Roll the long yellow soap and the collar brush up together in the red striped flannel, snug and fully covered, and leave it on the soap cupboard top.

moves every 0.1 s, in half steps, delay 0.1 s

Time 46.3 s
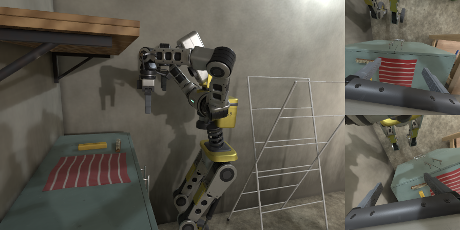C513 R490530545500600500512500401110e491492615 L478543460500600500512500401110e542493428

hold
R494508497 L503506496500496502500
R487520492 L505518491501488504500
R472540484 L511536479503476506500
R457560474 L518554468505464511500
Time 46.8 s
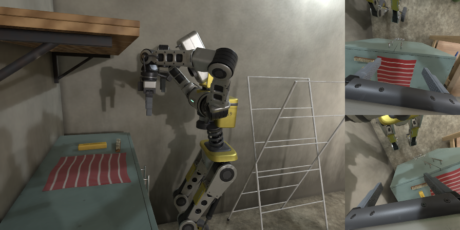C513 R487535543500600500512500401110e489494614 L479547458497600501521501402110e545495425

R448576469e467526475 L523566461506456513500
R442582466e466530471 L524572457506450515500
R440582466e464534469 L524574457506448515500
R440584466e464538467 L526574457506450515500
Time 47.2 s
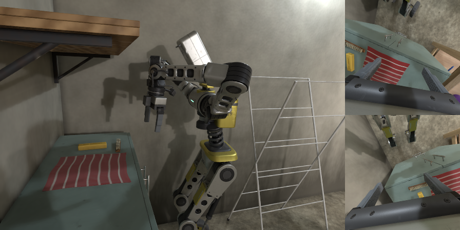C513 R475551536500600500512500401110e481500608 L484562449486599502553510416110e556509415

R448574469e470534468 L523564461506456513500
R459560474e477528475 L518552470505464509500e535580476
R464550481 L513544476503470506500e538520499
R464550481 L516544474501470508500e550466519
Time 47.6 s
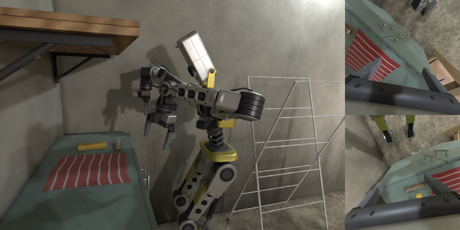C513 R465565530500600500512500401110e476507602 L488574443477597501573518434110e565525410

R459560476 L521552466503462510500
R455566474 L523558463505460511500
R461554477 L518548468505468509500
R474534484 L513532480503478506500
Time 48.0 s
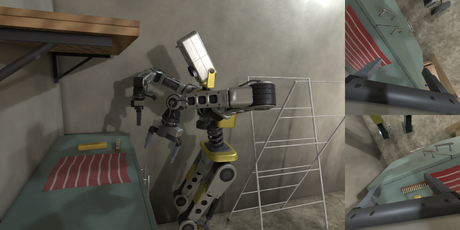C513 R457578525500600500512500401110e472515595 L492585436470595497586526456110e575517415

R489516494 L507514491
hold
R500500500
hold
hold
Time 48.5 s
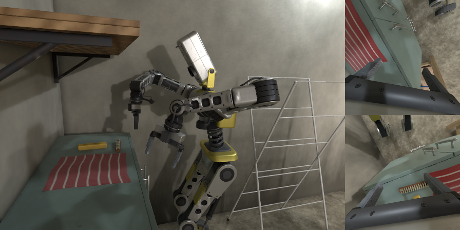C513 R455580525500600500512500401110e471516594 L492587435469595496588527460110e576516416

hold
B500500502
B500500508
B500500516
B500500524
B500500531
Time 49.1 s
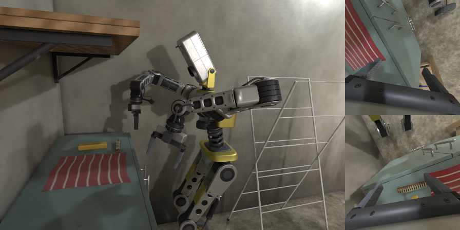C513 R456580521500600500515500401110e469516590 L496587433469595495589527463110e581516417

L502500500500498500500 B500500539
R500500498 B500500546
L502500498 B500500552
B500500558
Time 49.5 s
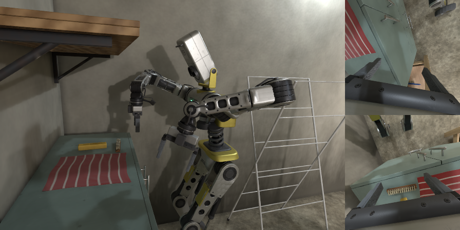C513 R458580509500600500527500404110e463516578 L509587426470595491593527475110e597515421

B500500564
B500500569
B500500574
B500500577
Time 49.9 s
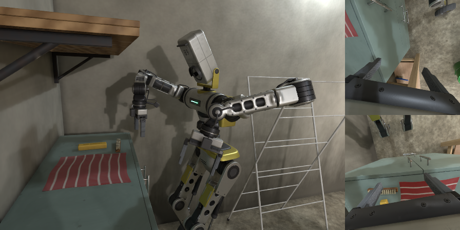C513 R466580490500600500545500411110e457516557 L532587418472595486596527493110e620515431

B500500580
B500500582
L502500500 B500500584
B500500585
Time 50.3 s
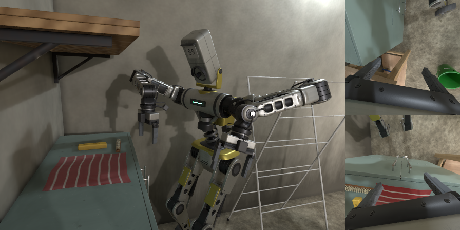C513 R480580469500600500565500424110e455516532 L562587415476595479595527516110e644515449

B500500585
B500500584
B500500583
B500500581
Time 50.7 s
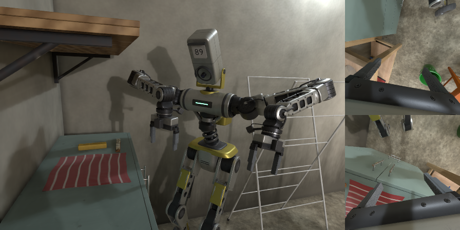C513 R500580451500600500582500443110e460516506 L593587420482595474588527539110e664515474

B500500577
B500500573
R500500500 B500500569
B500500564
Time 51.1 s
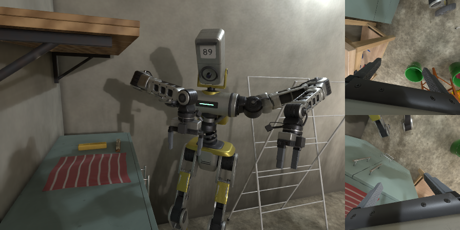C513 R522580440500600500593500463110e470516485 L619587430489595471577527558110e675515498

L498500500 B500500559
B500500553
B500500546
B500500539
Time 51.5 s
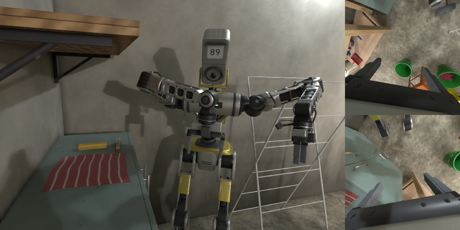C513 R539580435500600500598500480110e479516471 L636587442494595469566527570110e681515517

B500500532
R498500500 L500500498 B500500524
L498500498 B500500516
R498500500 B500500508
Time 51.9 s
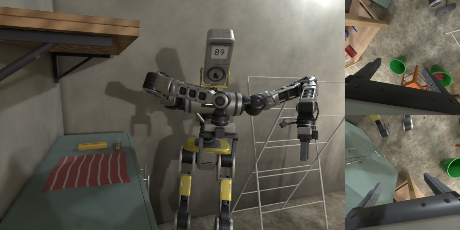C513 R548580434500600500599500488110e485516465 L644587449496595469559527576110e682515526

B505500502
B518500499
B534500499
B547500500
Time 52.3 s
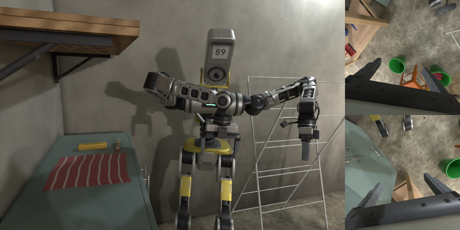C513 R548579430500600500599500489110e484516458 L644587445497595469559527576110e681515519

R499502496 B552500500
B549500499
B538500499
B522500500
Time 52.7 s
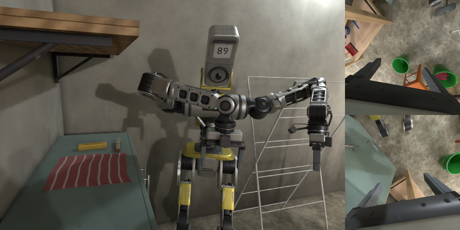C513 R545580408500600500599500489110e481516438 L642587423497595469559527576110e679515499

B507500499
B499500493
B498500485
B501500476
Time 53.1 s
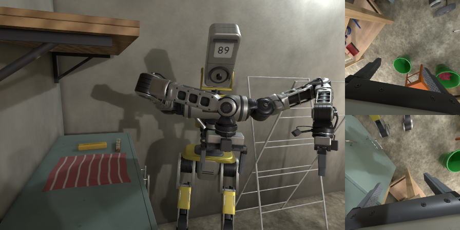C513 R544580405500600500599500487110e480516438 L640587419496595469560527575110e678515495

L498500498 B502500468
R498500500 L498500498500502500500 B503500459
B503500452
B504500445
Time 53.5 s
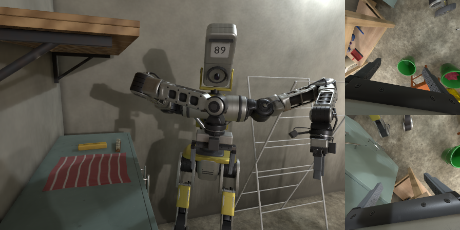C513 R533580406500600500597500477110e472516447 L630587410493595470568527568110e676516480

B504500439
L498500500 B504500433
L498500500 B504499428
B504499424
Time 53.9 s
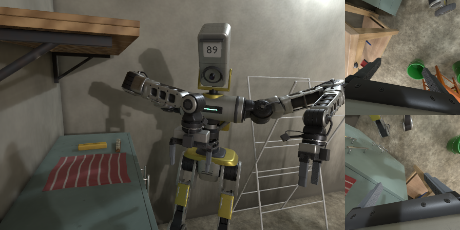C513 R514580411500600500591500459110e460516463 L610587396487595472579527554110e667516455

R498500500 B504500421
B504500419
B505500417
B505500416
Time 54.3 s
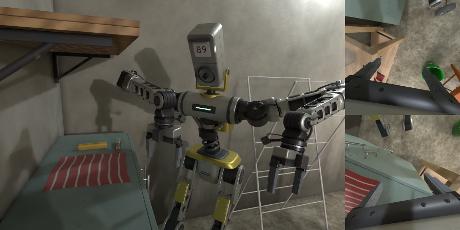C513 R491580422500600500579500439110e452516485 L581587385481595475590527534110e651516428

L498500500 B505500416
B505499417
B504499419
B504499422
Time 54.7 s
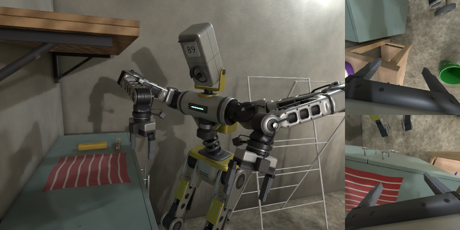C513 R470580439500600500562500421110e448516510 L549587381475595481596527511110e627516405

B504500426
B504500431
B504500436
L502500500 B503500442
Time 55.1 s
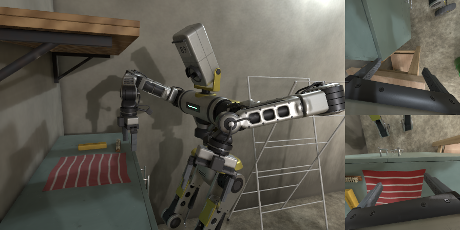C513 R457580457500600500543500410110e450516531 L521587384472595487596527490110e603516391

B503500449
B502500456
B502500463
B502500471
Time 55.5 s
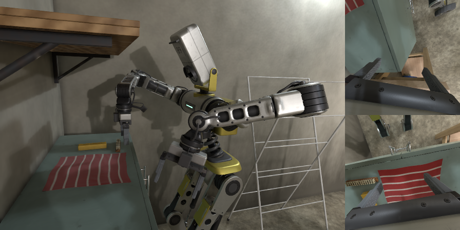C513 R450580471500600500530500404110e454516544 L503587389470595491593527476110e587516385

R502500498 L502500498 B501500480
B501500489
R502500498
hold
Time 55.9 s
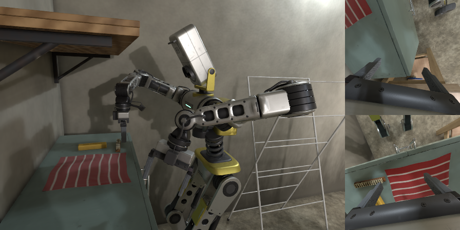C513 R448580476500600500525500403110e455516547 L497587391470595492592527471110e582516383

L500500500
R500500500
hold
hold
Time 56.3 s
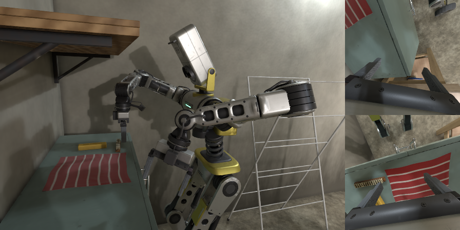C513 R448580476500600500525500403110e455516547 L497587391470595492592527471110e582516384

R487502508500500500460
R471506518500500498460
R447512531501500496460
R430516541499498496486
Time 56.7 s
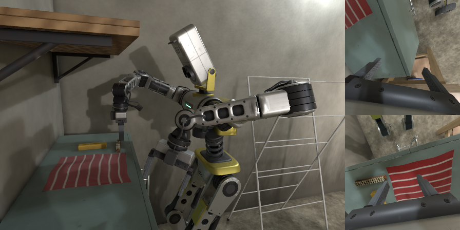C513 R442581479501600500525500403065e454518550 L497587391470595492592527471110e582516384

R419518548499498496500
R414518551501498494500
R412520551501498494500
R412520551501498496500
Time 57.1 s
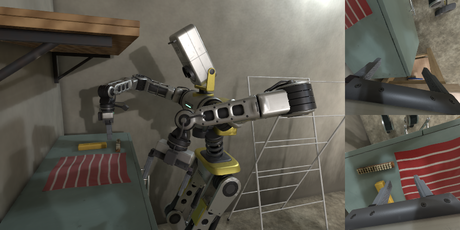C513 R424585490506600500526498404060e452524555 L497587391470595492592527471110e582516384

R414520553501498496500
R414518553501498496500
R417518549499498496500
R423516544501498496500
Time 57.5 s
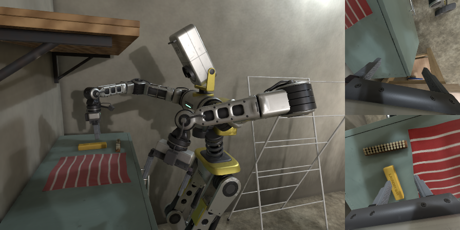C513 R406589501510600499528497404060e451531553 L497587391470595492592527471110e582516384

R441512532
R461508521500500500500
R483504510
R494500503500500500500
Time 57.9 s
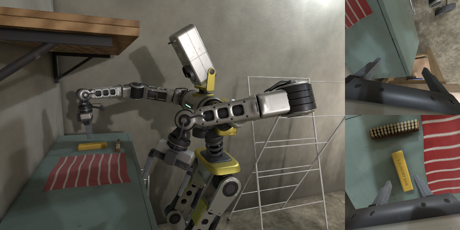C513 R397591506511599499528496404060e450535547 L497587391470595492592527471110e582516384

hold
hold
hold
hold
R506510499500496500500
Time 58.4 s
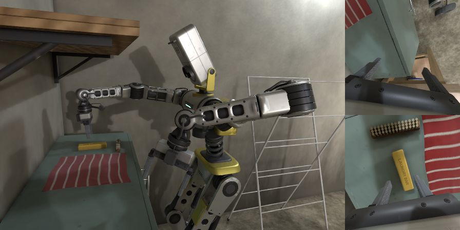C513 R397591506511599500528496404060e450535547 L497587391470595492592527471110e582516384

R510522497500492500500
R512538498500492500500
R512546498500494500500
R510550499500496500500
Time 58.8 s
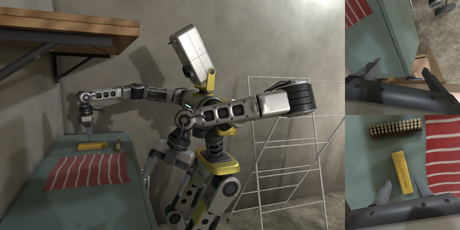C513 R399597506511599500532496405060e450537550 L497587391470595492592527471110e582516384

R506546499
R504538501
R502526500
R502512500
